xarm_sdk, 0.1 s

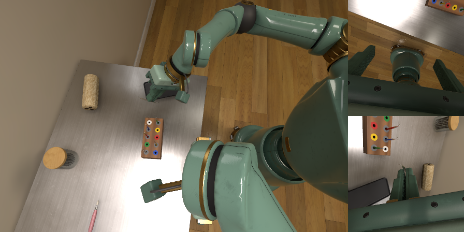R 686 -100 196, 58 23 -78, 73 30 62, 3. L 555 130 300, 0 0 -100, 0 -100 0, 110. Camera 603 127 700, 2 -31 -95, -100 -3 -2
right.set_servo_cartesian([685.5, -100.0, 196.1, 141.6, 0.2, 112.3])
right.set_gripper_position(22)
left.set_servo_cartesian([555.1, 130.3, 300.0, -180.0, 0.1, 0.0])
left.set_gripper_position(850)

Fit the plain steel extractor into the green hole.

right.set_servo_cartesian([688.0, -84.4, 201.6, 142.3, -6.8, 106.0])
right.set_gripper_position(2)
left.set_servo_cartesian([555.0, 130.3, 300.1, -180.0, 0.0, 0.0])
